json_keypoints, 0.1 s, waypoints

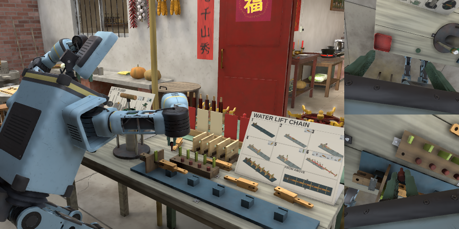R 430 -344 111, 0 0 -100, 57 -82 0, 15. L 389 270 368, 0 0 -100, 0 -100 0, 110. Base. Camera -575 -1212 648, 73 62 -29, 65 -76 -2
{"right": {"points": [429.6, -343.9, 231.3, 419.5, -329.8, 111.3, 439.7, -358.6, 111.4]}, "left": {"points": [389.0, 270.3, 487.6, 389.0, 205.3, 367.6, 388.9, 335.3, 367.6]}, "base": [0.0, 0.0, 0.000]}

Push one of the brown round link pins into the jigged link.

{"right": {"points": [371.6, -357.8, 232.7, 369.1, -347.7, 112.8, 373.4, -367.3, 112.7]}, "left": {"points": [389.2, 270.2, 487.8, 389.2, 205.2, 367.8, 389.1, 335.2, 367.8]}, "base": [0.2, 0.3, 0.000]}
